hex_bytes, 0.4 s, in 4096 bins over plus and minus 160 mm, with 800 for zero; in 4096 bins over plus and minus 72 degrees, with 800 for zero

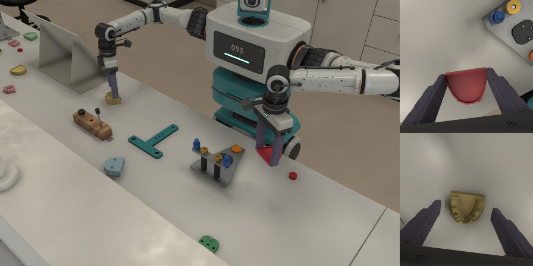R -356 911 1429, 0 100 0, 32 0 -95, 90. L 209 796 898, 0 100 0, -42 0 91, 71. Base. Camera 966, 1 62 78, 100 -1 0

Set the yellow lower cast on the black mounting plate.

7FE80A9977FC80E7F44C7800800800800800800778800800800
